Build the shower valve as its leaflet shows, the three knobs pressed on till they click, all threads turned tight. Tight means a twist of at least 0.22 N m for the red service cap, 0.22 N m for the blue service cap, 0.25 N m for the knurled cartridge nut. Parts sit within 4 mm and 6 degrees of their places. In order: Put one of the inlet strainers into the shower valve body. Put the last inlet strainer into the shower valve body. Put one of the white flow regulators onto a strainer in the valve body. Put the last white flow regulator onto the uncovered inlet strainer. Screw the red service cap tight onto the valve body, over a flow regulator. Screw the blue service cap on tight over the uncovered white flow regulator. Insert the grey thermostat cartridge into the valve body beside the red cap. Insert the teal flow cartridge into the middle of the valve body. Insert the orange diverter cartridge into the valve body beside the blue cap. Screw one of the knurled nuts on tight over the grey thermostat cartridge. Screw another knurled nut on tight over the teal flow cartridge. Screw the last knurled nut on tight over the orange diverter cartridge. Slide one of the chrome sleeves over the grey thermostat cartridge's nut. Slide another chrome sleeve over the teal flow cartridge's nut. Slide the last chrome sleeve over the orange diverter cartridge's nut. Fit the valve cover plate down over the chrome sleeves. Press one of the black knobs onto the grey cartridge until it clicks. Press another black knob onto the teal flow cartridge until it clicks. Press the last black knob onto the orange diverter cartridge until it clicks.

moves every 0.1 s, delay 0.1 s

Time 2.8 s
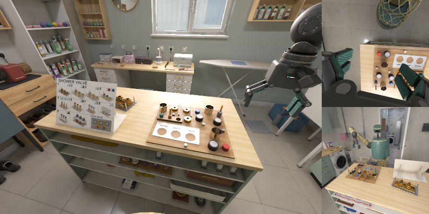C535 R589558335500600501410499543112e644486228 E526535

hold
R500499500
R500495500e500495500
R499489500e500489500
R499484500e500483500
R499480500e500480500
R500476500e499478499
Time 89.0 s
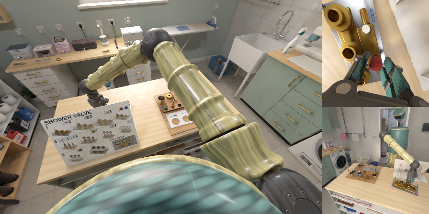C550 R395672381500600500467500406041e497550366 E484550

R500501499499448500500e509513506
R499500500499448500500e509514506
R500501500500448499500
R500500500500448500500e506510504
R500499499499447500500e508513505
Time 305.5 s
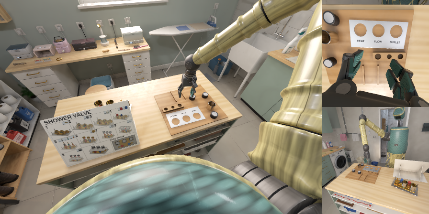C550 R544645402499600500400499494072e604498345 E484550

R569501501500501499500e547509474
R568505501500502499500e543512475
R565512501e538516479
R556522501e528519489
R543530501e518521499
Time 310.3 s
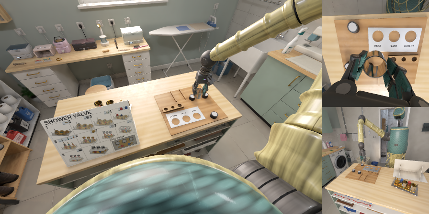C550 R559640403501600500400501497053e617497337 E484550

R433499499e453495523
R433498499e452496521
R432498500e450497520
R433500499e450499518
R433499499e450501516
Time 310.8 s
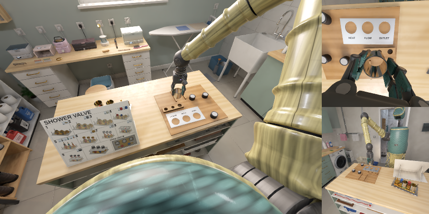C550 R523639401501600500400501497053e589493349 E484550

R433499500e450502514
R433499500e450504513
R433499500e450506511
R433499500e451507509
R433499500e450509508
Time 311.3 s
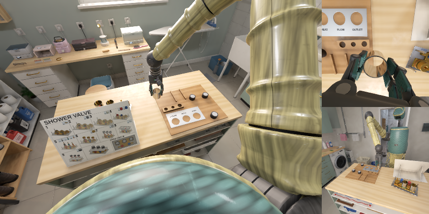C550 R487639400501600500400501497053e561494355 E484550

R433499499e451510506
R433500499501500500500e451512505
R433500500e452514504
R435499500e453515502
R440499499e458515500
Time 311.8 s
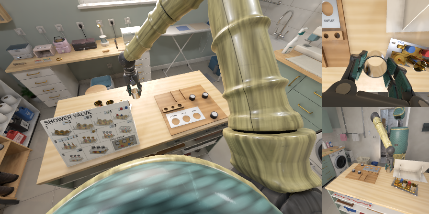C550 R451640399501600500400501497053e534501358 E484550

R446499499
R456502500
R466506500
R479517500
R490526501e488519507
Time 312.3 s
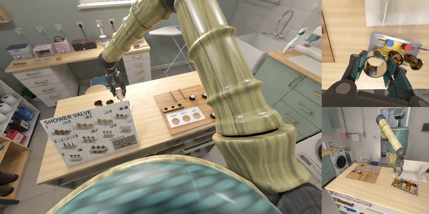C550 R427641398501600500400501497053e514508358 E484550

R498531501
R500528501
R500521500
R500514499
R501507499
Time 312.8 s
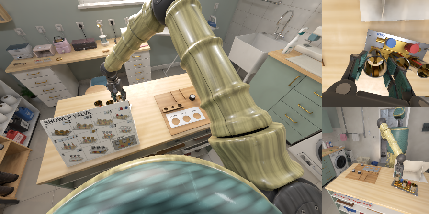C550 R425655398500600500400500497053e508518360 E484550

R501502500
hold
hold
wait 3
R501500500
hold
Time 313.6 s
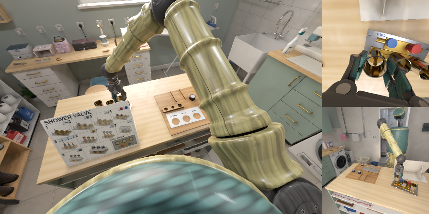C550 R426657398500600500400500497053e508519361 E484550

hold
hold
R500504501499500501500
R500508501
R500510501499500501500
R499510500
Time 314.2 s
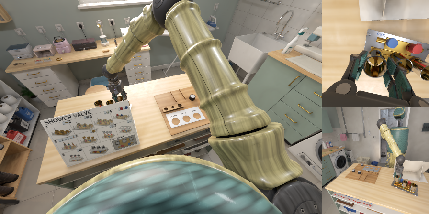C550 R426658399500600499400500497053e508520362 E484550

R499510499
R500512499e499510504
R500515500
R500517500
R500511500
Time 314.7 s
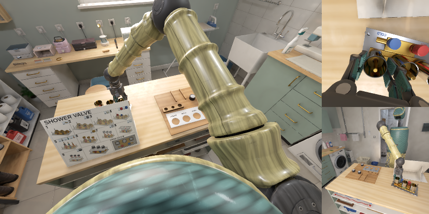C550 R426665398499600499400499497053e507525364 E484550

hold
hold
R500501500500500500514
hold
hold
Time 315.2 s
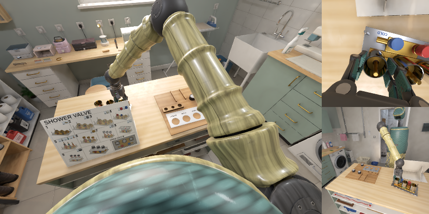C550 R426668399499600499400499497058e507527364 E484550

hold
hold
hold
R500490499
R501478499
R507466499500502500500
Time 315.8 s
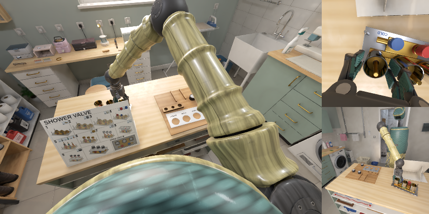C550 R426666398499600499400499497067e507526363 E484550

R515462497500504500483e520470493
R526467495500507500500e525468493
R534476494500510500500e525470492
R534486495500510500500
R530494495499509499500
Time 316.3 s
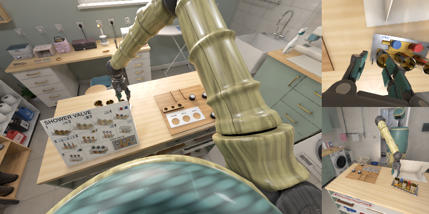C550 R436650397499600500400499507050e517510360 E484550

R529499495499509499500
R530500494500509499500
R539499492500512499500e519483494
R549499489500515500500
R558500486500517500500
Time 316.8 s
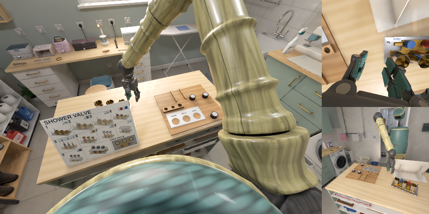C550 R454648394499600500403499526050e526501356 E484550

R562500484499518499500
R562499483499519499500e526477487
R562499482500519499500e525479486
R563499482500519499500e523480485
R563500482500519499500e521481485
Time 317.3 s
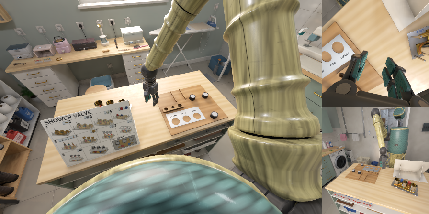C550 R486648387499600500417499556050e540488350 E484550

R562500481500519499500e521483486
R562500481500519499500
R562500482500519499500
R562503482500519499500
R559511482499518499500
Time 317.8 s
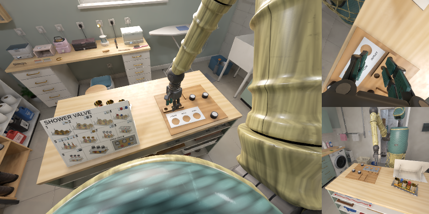C550 R520648378499600500442499582050e552479342 E484550

R555520484499517499500
R543530488500513499500
R530536492500509498500
R516536495500505498500
R507531498500502499500
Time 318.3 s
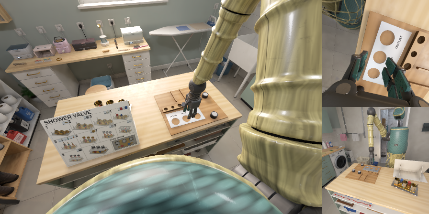C550 R546661371499600500467500594050e557485348 E484550

R503523499
R501516499
R500508499
R499502500
hold
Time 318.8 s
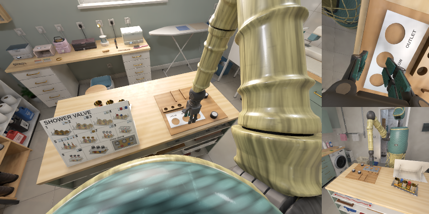C550 R548672370500600500469500595050e552494356 E484550

hold
hold
R499509498
R498517497
R499517497
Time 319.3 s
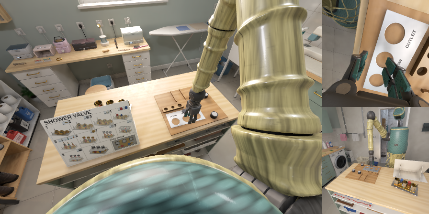C550 R548673370500600500469500595050e551496357 E484550

R499513499
R500511498
R500509499
R500506500501500500500
hold
